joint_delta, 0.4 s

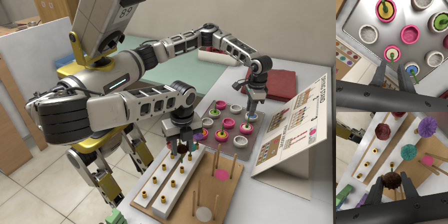R joints 117 16 -109 103 -66 74 -66, 382 -12 968, 0 0 -100, 57 82 0, 38. L joints 110 59 -117 87 -79 81 -121, 477 370 921, 0 0 -100, -56 83 0, 26. Torso joints 367. Base. Camera 655 -426 1489, -49 63 -60, 81 59 -4

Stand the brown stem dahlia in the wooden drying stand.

R477495483505474476510494 L488495471499500460499500 B500500500
